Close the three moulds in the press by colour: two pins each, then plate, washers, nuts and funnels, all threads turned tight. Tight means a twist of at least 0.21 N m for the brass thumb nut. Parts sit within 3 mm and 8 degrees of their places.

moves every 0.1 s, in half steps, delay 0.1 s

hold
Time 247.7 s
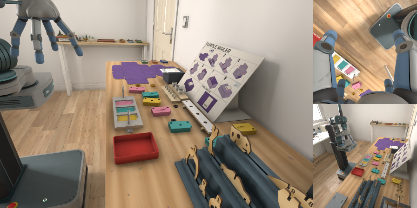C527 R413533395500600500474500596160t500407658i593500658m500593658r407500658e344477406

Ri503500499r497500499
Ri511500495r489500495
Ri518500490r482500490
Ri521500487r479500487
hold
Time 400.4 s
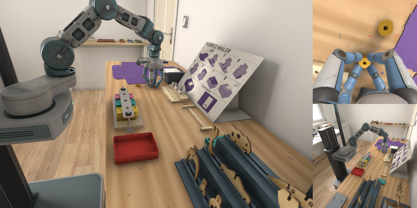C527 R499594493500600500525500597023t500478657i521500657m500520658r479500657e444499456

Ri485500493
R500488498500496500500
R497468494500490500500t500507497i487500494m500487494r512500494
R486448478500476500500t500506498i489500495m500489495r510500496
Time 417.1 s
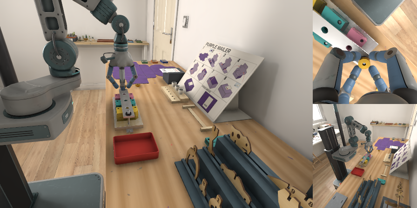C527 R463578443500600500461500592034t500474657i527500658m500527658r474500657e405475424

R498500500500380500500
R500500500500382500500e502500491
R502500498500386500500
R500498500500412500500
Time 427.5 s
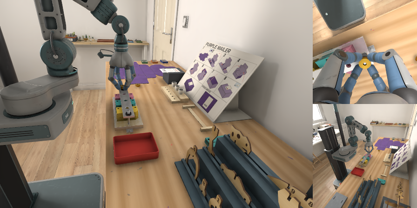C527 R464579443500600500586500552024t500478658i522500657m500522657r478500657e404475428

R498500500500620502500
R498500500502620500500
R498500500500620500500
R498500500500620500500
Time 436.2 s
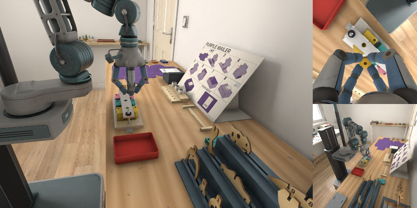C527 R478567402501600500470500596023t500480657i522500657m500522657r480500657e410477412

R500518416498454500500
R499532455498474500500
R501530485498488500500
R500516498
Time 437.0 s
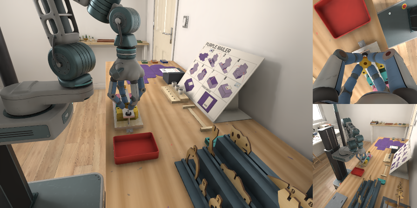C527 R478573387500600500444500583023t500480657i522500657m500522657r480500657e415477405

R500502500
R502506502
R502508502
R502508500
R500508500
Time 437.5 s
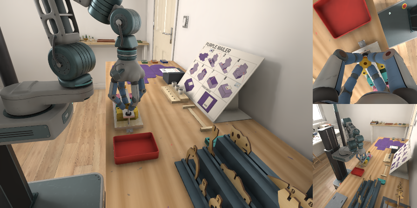C527 R478574387500600500444500583023t500480657i522500657m500522657r480500657e417476405

R500508500
R500508500
R500510500
R500510500
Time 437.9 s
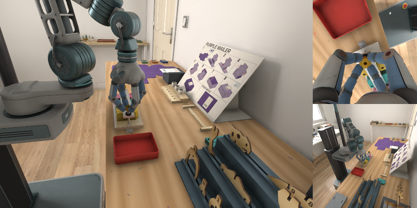C527 R478576387500600500444500583023t500480657i522500657m500522657r480500657e417476404

R500508500
R500506500
Ri486500493m501486493r513500494
hold
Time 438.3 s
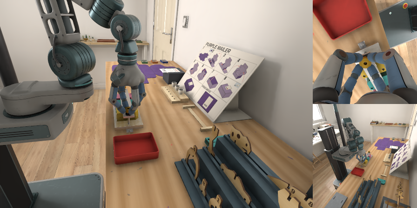C527 R478577387500600500444500583023t500480657i522500657m500522657r480500657e418476404

hold
R500502502500510500500e504500509
R500502502500528500500e508498521
R502502502500564500500e518496541
R500502502500596500500e524494550
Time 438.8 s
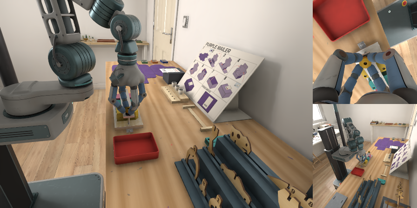C527 R478577387500600500456500590023t500480657i522500656m500522657r480500657e420476408

R500502502500612500500
R500502502500616500500
R500502502500618500500
R502502502500618500500
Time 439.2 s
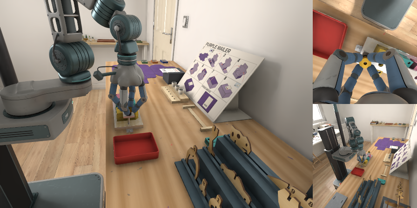C527 R478577387500600500534500594023t500480657i522500656m500521656r480500657e422475413

R502502502500618500500
R502502502500618500500
R502502502500618500500
R502502502502616498500
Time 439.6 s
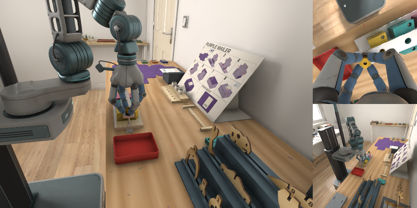C527 R478577387500600500589500546023t500480657i522500656m500521656r480500657e423475414

R502502502502616498500
R504502501500618500500
R504502501500618500500
R504502501500618500500
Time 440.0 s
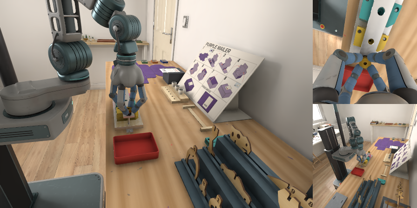C527 R478577387500600500594500465023t500480657i521500656m500521656r480500657e423475415

R504502501500616498500
R504502501500616498500
R504502499500618498500
R504502499502618500500
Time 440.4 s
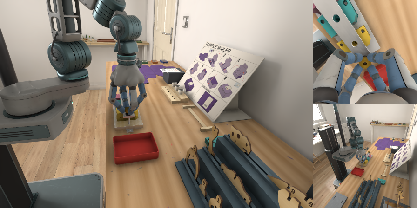C527 R478577387500600500536500407023t500480657i521500656m500522657r479500657e423475416

R504502499502618498500
R504502499500618498500
R502502500500618500500
R502502500500616500500
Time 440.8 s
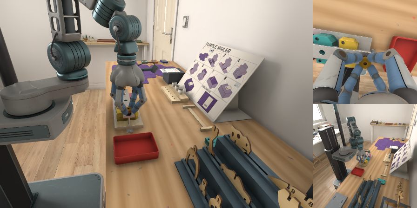C527 R478578387500600500454500411023t500480657i521500656m500522657r480500657e424475416

R502502500500616500500
R502502500500618500500
R502502500500618500500
R502502500500610500500
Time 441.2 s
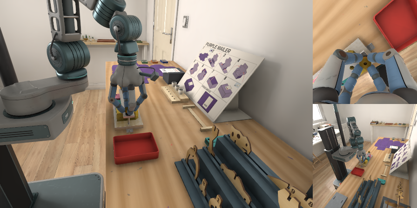C527 R478578387500600500403500475023t500480657i521500656m500522657r480500657e424475416

R502502500500572500500
hold
hold
hold
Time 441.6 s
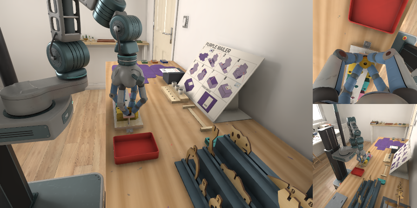C527 R478578387500600500404500527023t500480657i522500656m500522657r480500657e424475416

R500500500
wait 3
R500502500500490500500t500505498i492499497m500491497r508499497
R500502500500472500500t500501500i499500500m500499500r501500500
R500502500500436500500t500498500i502500500m500502500r498500500
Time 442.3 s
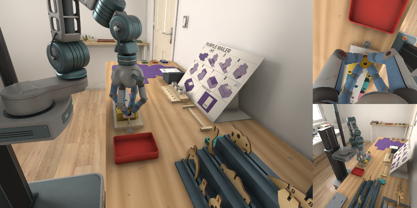C527 R478578387500600500403500524023t500480657i522500656m500522657r480500657e424475416

R500502500500402500500t500496500i504500500m500504500r496500500
R500502500500386500500
R500502500500382500500
R500500500500382500500i499500500
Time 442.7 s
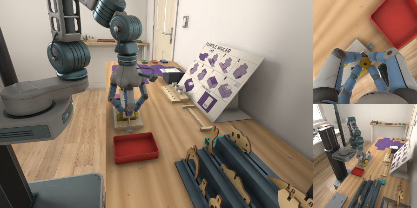C527 R478578387500600500407500464030t500476657i525500657m500526657r476500657e424475416

R500500500500382500500t500498500i499500500r498500500
R500500500500382500500i500500501
R500500500500382500500r498500500
R500500500500382500500i502500500
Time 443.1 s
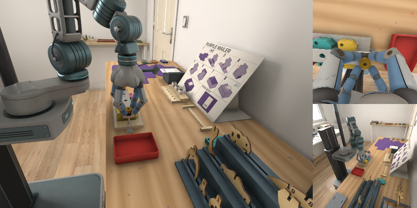C527 R478578387500600500466500406033t500474657i525500657m500526657r474500657e424475415

R500500500500382500500t500499500i501500500
R502500498500382500500i501500500m500501500
R500500500500382500500
R500500500500382500500
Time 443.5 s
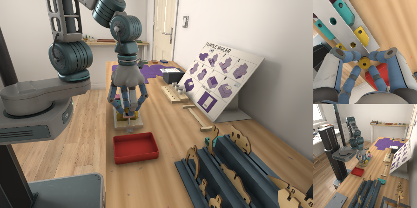C527 R478578387500600500549500413034t500473657i526500657m500526657r473500657e423475414

R500500500500382500500e500500500
R500500500500382500500
R500500500500382500500
R500500498500382500500
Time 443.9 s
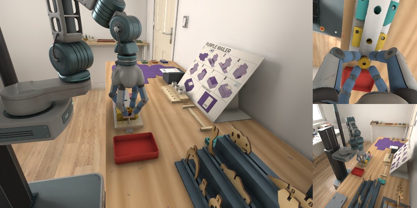C527 R478578387501600500598500481035t500473657i527500657m500527657r473500657e423475414

R502500498500382500500e502500498
R500500502498382500500
R500500502498382500500
R500500498500382500500e500500502
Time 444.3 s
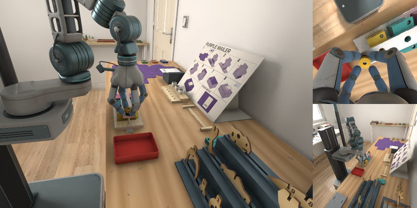C527 R478578387500600500579500562035t500473657i527500657m500527657r473500657e422475413

R500500498500382500500
R498500502498382500500e500500502
R500500500498382500500
R500500500500382500500
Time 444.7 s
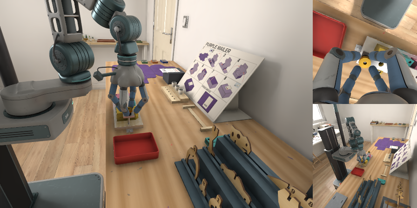C527 R478578387500600500505500600035t500473657i527500657m500527657r473500657e422475413

R500500500500388500500e497500496
R500500500500416500500
R500500500500446500500
R500500500500460500500
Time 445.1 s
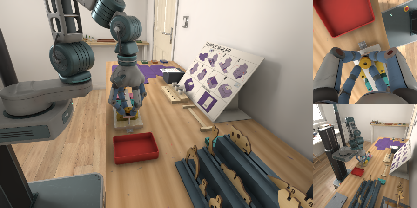C527 R478578387500600500434500575035t500473657i527500657m500527657r473500657e422475412

R500498500500464500500
R500500500500466500500
R500500500500466500500e487502474
R500500500500472500500e483504463
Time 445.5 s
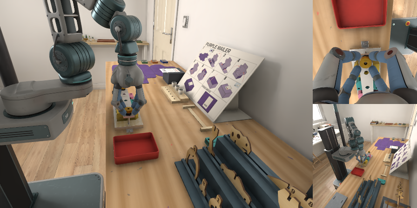C527 R478578387500600500416500554035t500473657i527500657m500527657r473500657e422475411

hold
hold
hold
hold
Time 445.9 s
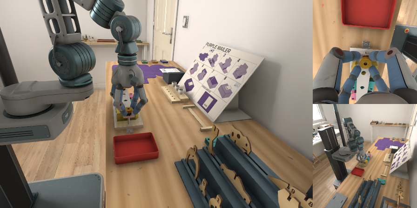C527 R478578387500600500410500543035t500473657i527500657m500527657r473500657e419476406

R500500498500510500500t500504500i495500500m500496500r505500500
R500500500500528500500
R500500500500564500500m500496500r505500500
R500500500500598500500t500504500i501500500m500496500r505500500
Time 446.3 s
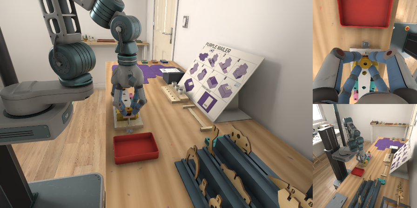C527 R478578387500600500417500556029t500476657i524500658m500525657r477500657e420476407

R502500502500614500500t500504500i501500500m500495500r505500500e517496533
R502500500500618500500t500504500r505500500e520496541
R498500500500618500500t500501499i494500498m500496498r503500498
R498500500500618500500t500505497i487500495m500491495r508500495
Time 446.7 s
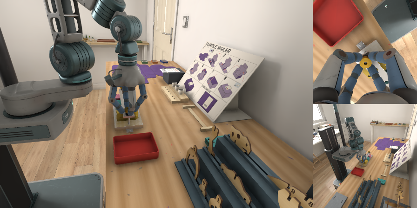C527 R479578387500600500474500597025t500478658i525500658m500523658r480500658e422475412

R500502500500618500500t500509495i482500492m500486492r514500492
R500500500500618500500m500486493
R500498500500618500500t500509496r514500493
R500498502500618500500i485500493
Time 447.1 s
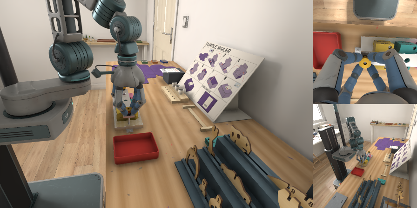C527 R478578387500600500556500583023t500479657i522500657m500521657r480500657e423475414

R500498502500618500500
R500500502502618500500
R500498502502616500500
R502498502500616500500
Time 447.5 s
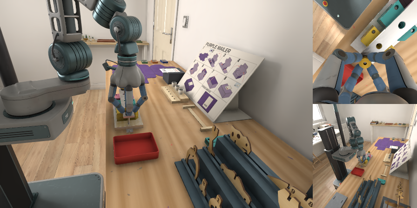C527 R478578386500600500599500511023t500479657i522500657m500521657r480500657e424475415

R503498504500618500500
R503498504500618498500
R503498504500618498500
R502498502500618500500
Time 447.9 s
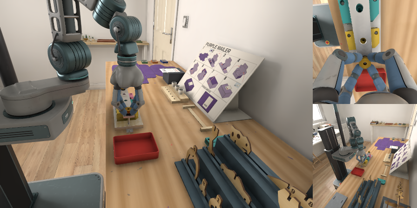C527 R478578387500600500574500432023t500479657i522500657m500521657r480500657e424475416

R504498501502618500500
R504498501500618498500
R504498501500616498500
R504498501500616498500
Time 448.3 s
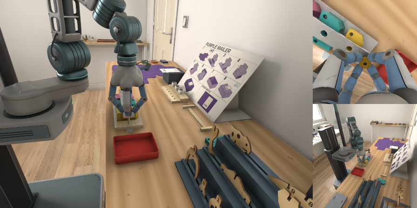C527 R478578387500600500497500400023t500479657i522500657m500521657r480500657e424475416

R504498501500618498500
R504498501500618500500
R504498499500618500500
R504498499500618498500
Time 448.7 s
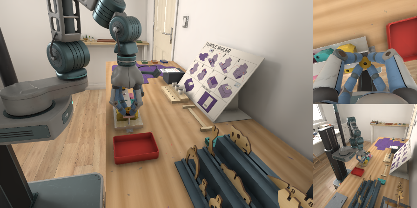C527 R478578387500600500423500437023t500479657i522500657m500521657r480500657e424476416

R504498499500618498500
R504498499500610500500
R504498499500570500500
R502498500500528500500
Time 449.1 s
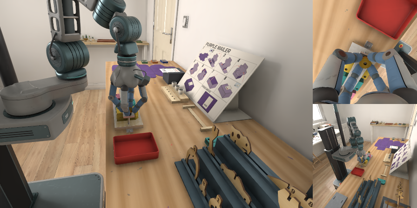C527 R478578387500600500401500515023t500479657i522500657m500521657r480500657e424476416

hold
hold
R502498498500488498500t500506497i489499495m500490495r511499495
R502498498500470498500t500502499i496500498m500497498r504500498
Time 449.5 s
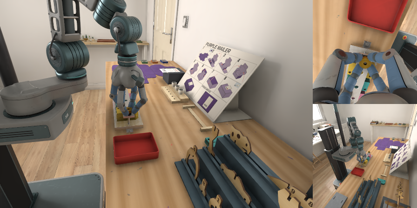C527 R478578387500600500404500527023t500479657i522500657m500521657r480500657e424476417

R502498500500436500500t500499500i501500500m500501500r499500500
R502498498500402500500t500497500i503500500m500503500r497500500
R502500498500384500500t500496500i503500500m500503500r496500500
R500500500500382500500t500497500
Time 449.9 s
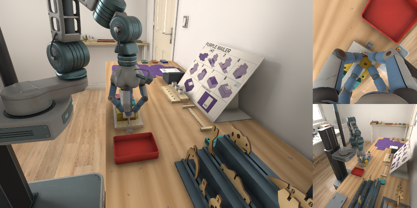C527 R478578387500600500403500474028t500477657i524500657m500524657r478500657e424476416

R500500500500382500500
R500500500500382500500
R500500500500382500500t500499500r498500500e501502504
R500500500500382500500m500501500
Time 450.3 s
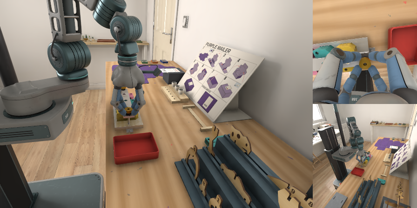C527 R478578387500600500447500415031t500475657i526500657m500525657r476500657e424475416

R498500500500382500500t500499501
R500500498500382500500i501500500r499500500
R502500498500382500500
R500500500500382500500t500499500
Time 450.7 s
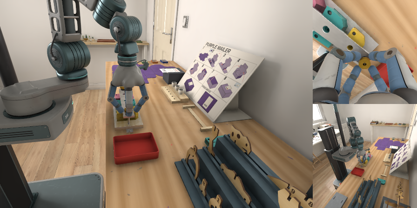C527 R478578387500600500530500405033t500474657i526500657m500526657r474500657e424476416

R500500500500382500500
R500500500500382500500
R500500500500382500500
R500500500500382500500
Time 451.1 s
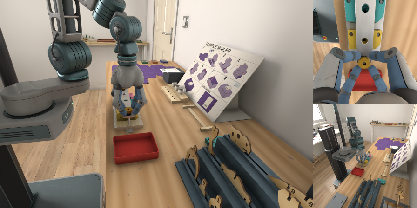C527 R478578387500600500595500470034t500473657i527500657m500526657r473500657e424475415

R500500500500382500500
R500500500498382500500e502498502
R500500500498382500500
R500500502500382500500
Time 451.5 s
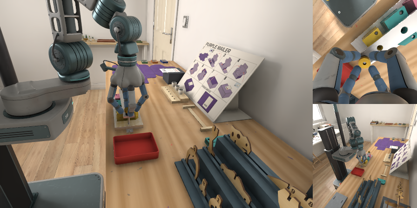C527 R478578387500600500590500544034t500473657i527500657m500526657r473500657e424475415

R500500500500382500500
R500500498500382500500
R500498500500382500500
R500500500500382500500
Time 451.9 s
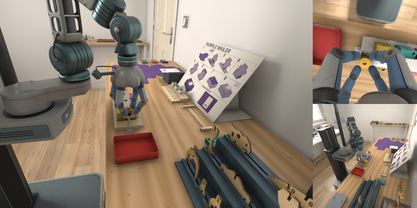C527 R478578387500600500526500597034t500473657i527500657m500526657r473500657e423475414

R500500500500382500500
R500500500500388500500e498502498
R500500500500416500500
R500500500500444500500
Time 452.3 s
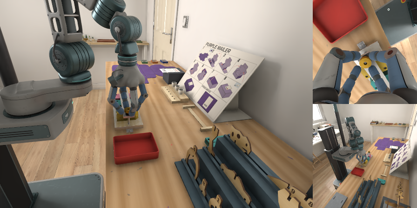C527 R478578387500600500445500583034t500473657i527500657m500526657r473500657e423475412

R500500498500460500500
R500500500500464500500
R500500502500464498500e492500489
R500500500500464498500e481502467
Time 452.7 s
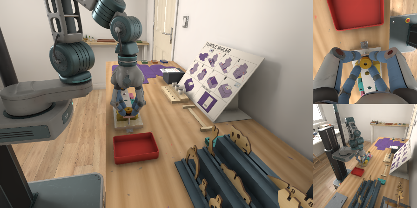C527 R478578387500600500419500559034t500473657i527500657m500526657r473500657e422475412

R500500498500474500500e482504461
hold
hold
R500500500500500500500
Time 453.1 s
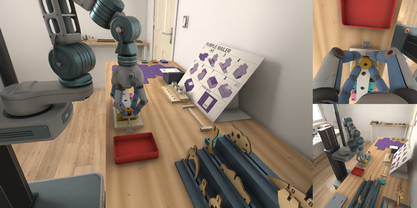C527 R478578387500600500410500543034t500473657i527500657m500526657r473500657e419476406

R500500498
Rt500502500i498500500m500499500r502500500
R500500502500508500500t500505500i495500500m500496500r505500500
R500500500500520500500
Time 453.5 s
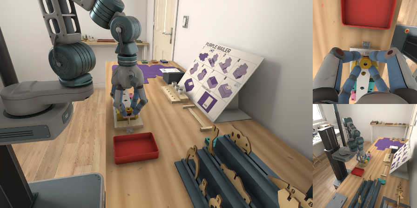C527 R478578387500600500410500543034t500473657i527500657m500526657r473500657e419476406

R500500500500552500500t500505500i495500500m500496500r505500500
R500500500500588500500t500505500i501500500m500501500r505500500
R500500502500612500500t500505500i501500500m500501500r505500500e514496530
R500500500500618500500t500501499i498500499m500499499r501500499e521496543
